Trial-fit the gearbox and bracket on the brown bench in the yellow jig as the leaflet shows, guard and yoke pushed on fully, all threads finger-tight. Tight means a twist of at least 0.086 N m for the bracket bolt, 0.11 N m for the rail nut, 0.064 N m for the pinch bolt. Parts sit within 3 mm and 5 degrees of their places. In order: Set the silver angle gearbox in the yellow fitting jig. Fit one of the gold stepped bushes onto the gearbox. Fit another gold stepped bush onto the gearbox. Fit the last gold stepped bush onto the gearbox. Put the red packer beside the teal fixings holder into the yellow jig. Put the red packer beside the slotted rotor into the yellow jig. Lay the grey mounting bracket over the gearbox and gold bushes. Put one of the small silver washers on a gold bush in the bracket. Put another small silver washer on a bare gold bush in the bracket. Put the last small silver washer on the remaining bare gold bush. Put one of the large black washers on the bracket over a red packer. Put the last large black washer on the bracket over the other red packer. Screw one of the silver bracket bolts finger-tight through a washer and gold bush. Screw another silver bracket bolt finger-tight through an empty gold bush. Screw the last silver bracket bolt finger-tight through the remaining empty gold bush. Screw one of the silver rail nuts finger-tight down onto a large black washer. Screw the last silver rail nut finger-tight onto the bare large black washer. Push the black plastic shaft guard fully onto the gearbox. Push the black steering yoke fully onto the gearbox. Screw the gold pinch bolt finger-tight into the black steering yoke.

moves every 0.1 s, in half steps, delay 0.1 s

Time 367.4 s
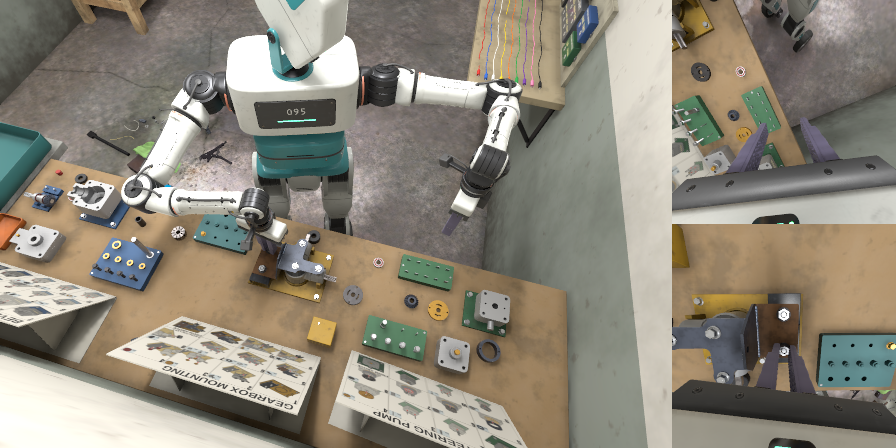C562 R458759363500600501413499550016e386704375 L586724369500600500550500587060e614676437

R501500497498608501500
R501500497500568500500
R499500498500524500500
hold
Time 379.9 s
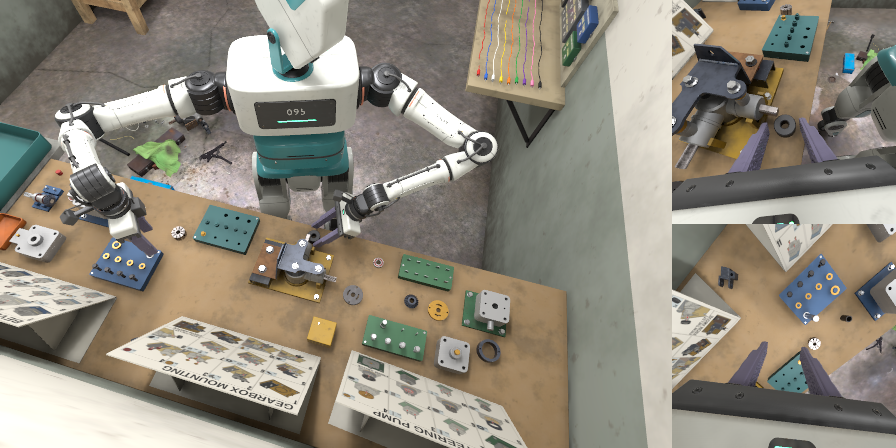C562 R387724351500600500459500591060e347680410 L491769379436577492488500599056e601698411

L493508500
L497502499
hold
L500500500500500500460
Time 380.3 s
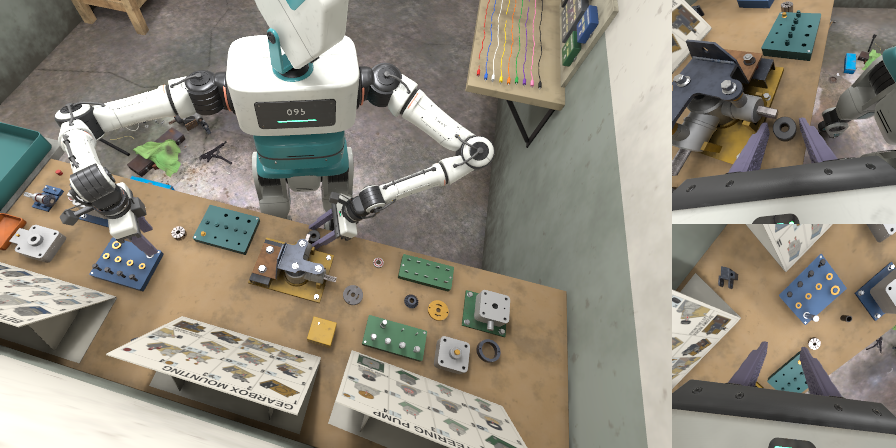C562 R387724351500600500459500591060e347680410 L489772379436577492487500599056e600700410

L500500500500500500460
L500500500500500500460
L500500500500500500460
L500500500500500500490
L500500500500500500490
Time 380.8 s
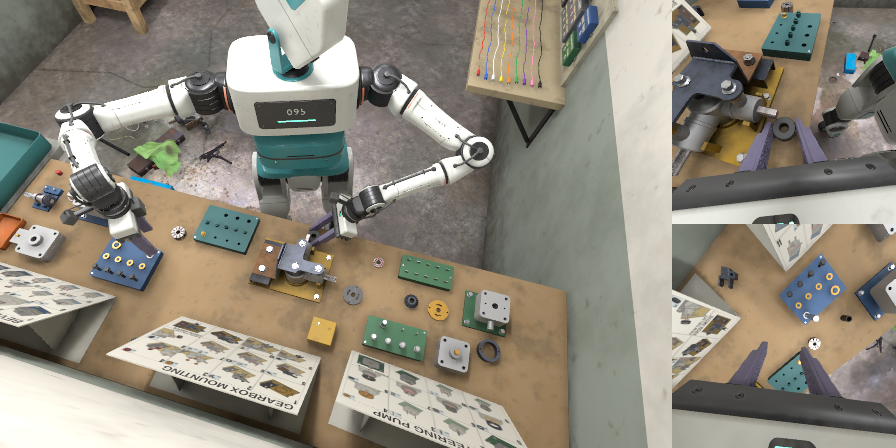C562 R387724351500600500459500591060e347680410 L489772379436577492487500599041e600700410

L500500500500500500490
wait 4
L509492506
L517486513
L521478518
L521468518
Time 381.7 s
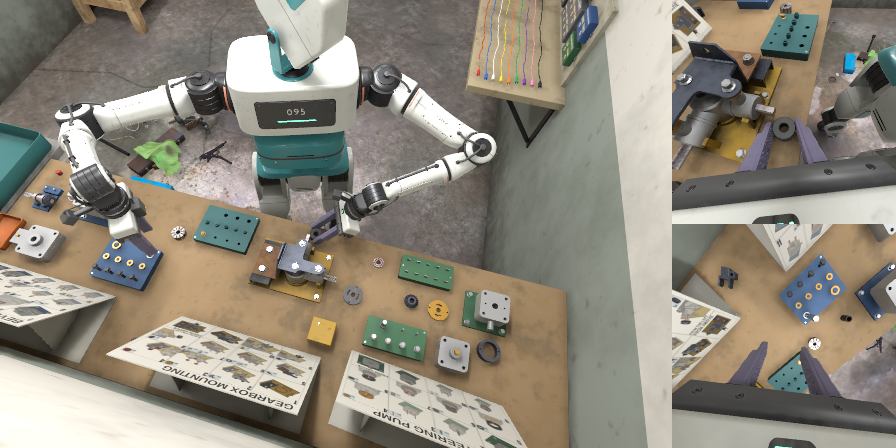C562 R387724351500600500459500591060e347680410 L492770381436577492487500599041e602698412

L512448511
L503428505
L501408502e509452504
L500396500
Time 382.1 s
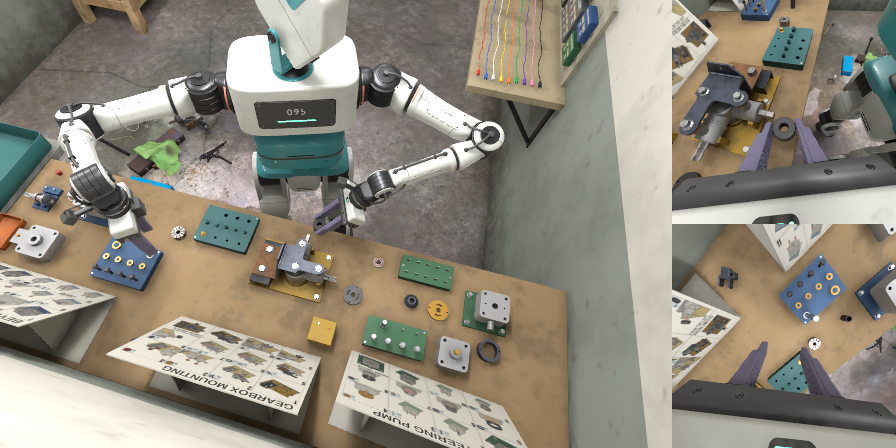C562 R387724351500600500459500591060e347680410 L494756383436577492487500599041e605693416

L499392498503500501500
L501398497506496501500
L505418490517486504500
L510444479528474506500
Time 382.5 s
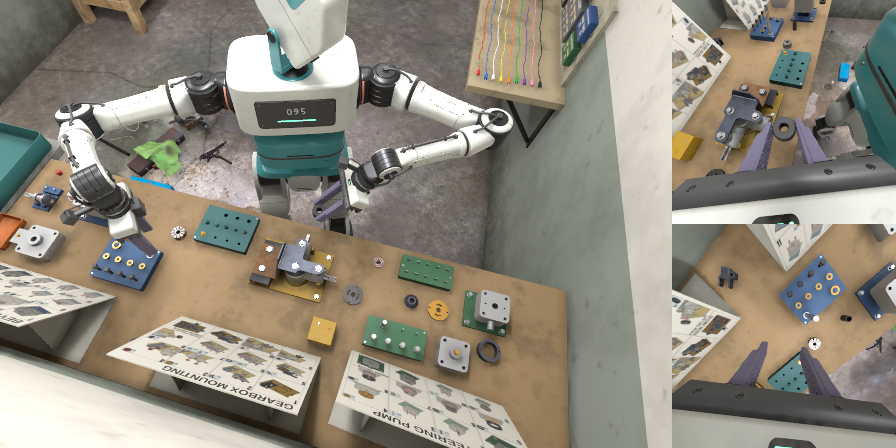C562 R387724351500600500459500591060e347680410 L494734383436577492484497599041e607683417

L515470464543458508500
L520490457556446507500
Re500502500 L522498453564440507500e495494492
L524500452565440506500e494490490
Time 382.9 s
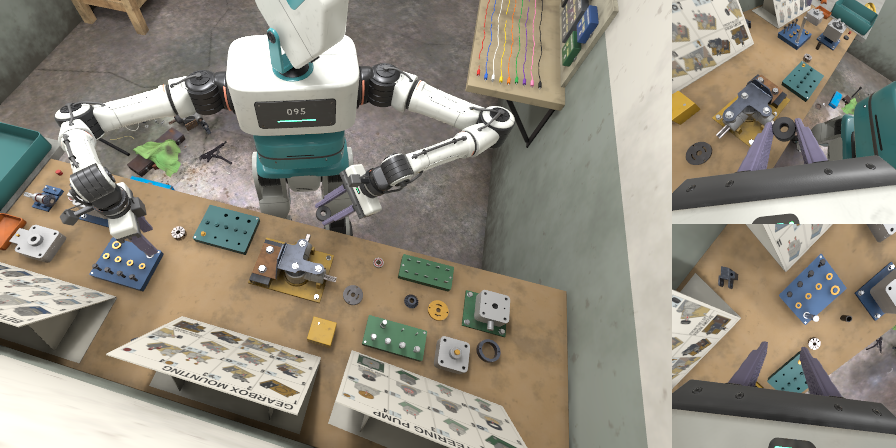C562 R387724351500600500459500591060e347680410 L498728375434575498454462581041e606681416

L526500451566440503500
L526500451568440502500
L524500452567440501500
L524500452568440499500
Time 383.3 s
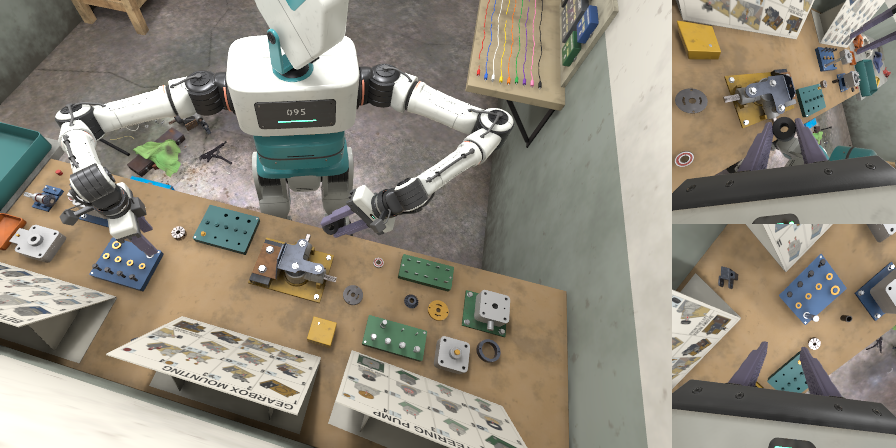C562 R387724351500600500459500591060e347680410 L504728364431572505431432525041e605679413

L524500452567440498500
L524500452569442497500e480486472
L524500452571442496500
L526498451570442494500
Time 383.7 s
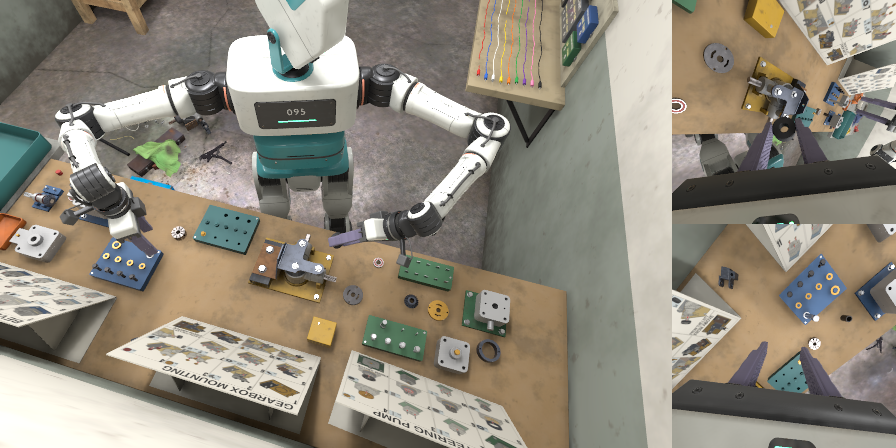C562 R387724351500600500459500591060e347680410 L509728354429569512433439458041e601678408

L526498451570444491500
L524500452568446492500
L519510459561452492500
L516524466550462492500
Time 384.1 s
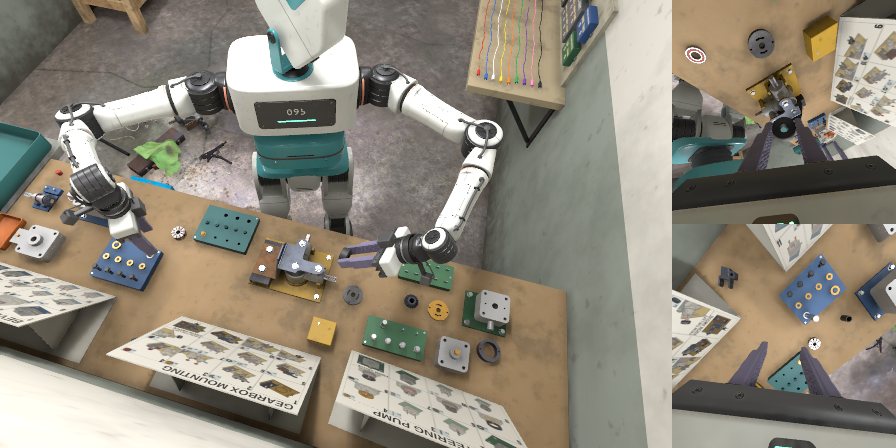C562 R387724351500600500459500591060e347680410 L514728343427566517459478412041e595677400

L511552476533474493500e481534477
L506580487518486495500e486554485
Re498498501 L502600496507494500500e489560490
L502606499
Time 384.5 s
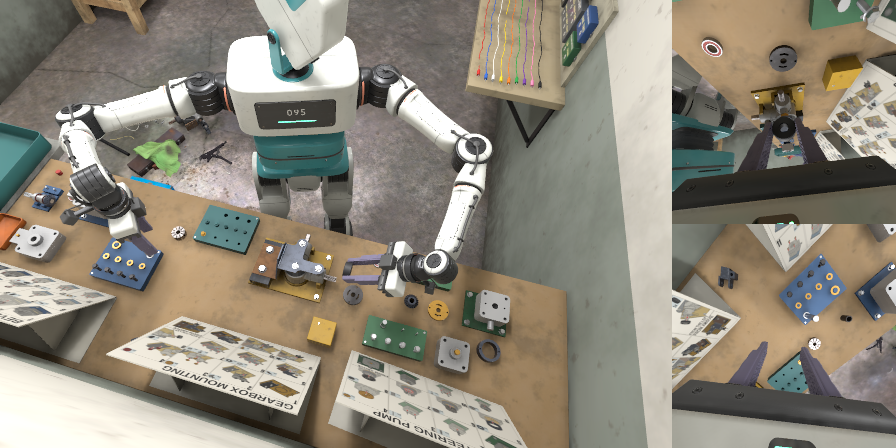C562 R387724351500600500459500591060e347681410 L516741339426564520474500403041e590683395

L500600500
L500592500499500498500
L497564499
L494536502
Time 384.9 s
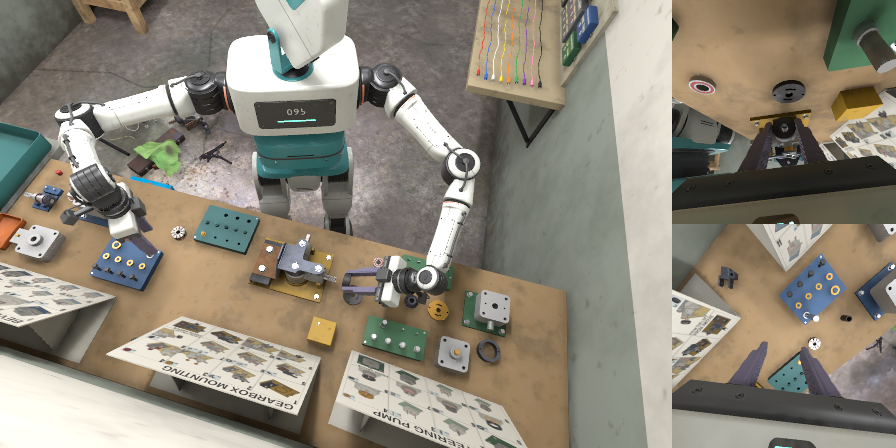C562 R387724351500600500459500591060e347680410 L516762339426564520474501403041e587695394

L495516503
L494504502
hold
hold
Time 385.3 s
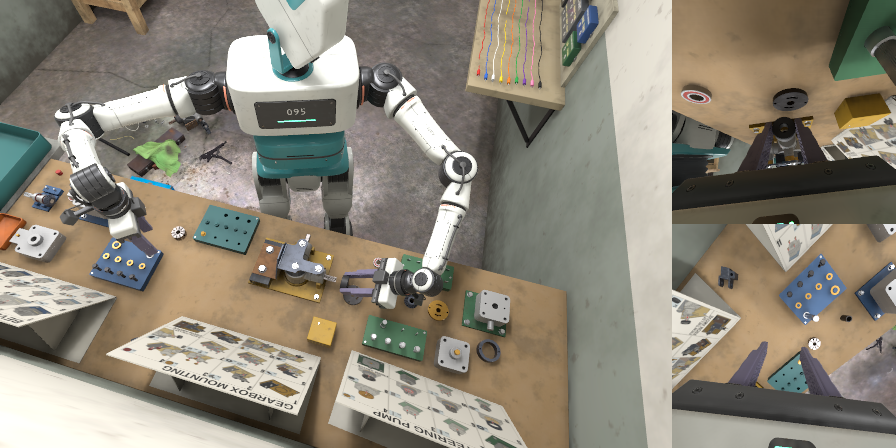C562 R387724351500600500459500591060e347680410 L515765339426564520474500403041e586698394

hold
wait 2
L492498503
L484498505
L483498506
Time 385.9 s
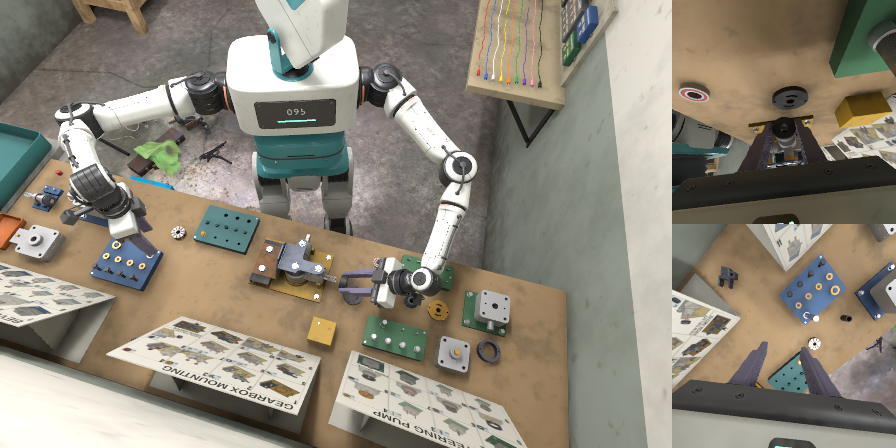C562 R387724351500600500459500591060e347680410 L514765339426564520474500403041e586697394

L483498506
L486498504
L488500503
hold
